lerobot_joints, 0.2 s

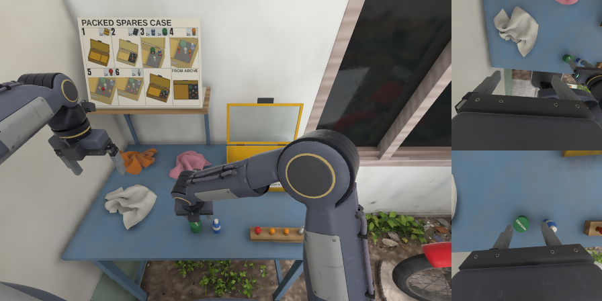R joints -41 46 8 99 -40 48 73, 401 96 94, 22 1 -98, 3 -100 0, 61. L joints -9 7 -15 83 -18 89 -6, 411 345 313, 0 0 -100, 1 -100 0, 110. Torso joints 475. Base. Head 0 41. Camera 56 2 697, 75 0 -66, 0 -100 0
{"right_j1.pos": -40.9, "right_j2.pos": 46.3, "right_j3.pos": 7.9, "right_j4.pos": 98.9, "right_j5.pos": -39.7, "right_j6.pos": 48.1, "right_j7.pos": 72.8, "right_grip.pos": 55, "left_j1.pos": -9.0, "left_j2.pos": 6.7, "left_j3.pos": -15.3, "left_j4.pos": 82.6, "left_j5.pos": -18.2, "left_j6.pos": 88.8, "left_j7.pos": -5.7, "left_grip.pos": 100, "t1.pos": 475.1, "forward.pos": 0.0, "left.pos": 0.0, "turn_left.pos": 0.0, "pan.pos": 0.1, "tilt.pos": 41.4}

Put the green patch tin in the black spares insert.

{"right_j1.pos": -42.7, "right_j2.pos": 47.8, "right_j3.pos": 7.8, "right_j4.pos": 98.3, "right_j5.pos": -39.5, "right_j6.pos": 47.7, "right_j7.pos": 75.1, "right_grip.pos": 55, "left_j1.pos": -9.0, "left_j2.pos": 6.7, "left_j3.pos": -15.3, "left_j4.pos": 82.5, "left_j5.pos": -18.2, "left_j6.pos": 88.8, "left_j7.pos": -5.7, "left_grip.pos": 100, "t1.pos": 475.2, "forward.pos": 0.0, "left.pos": -0.1, "turn_left.pos": 0.0, "pan.pos": 0.0, "tilt.pos": 41.3}
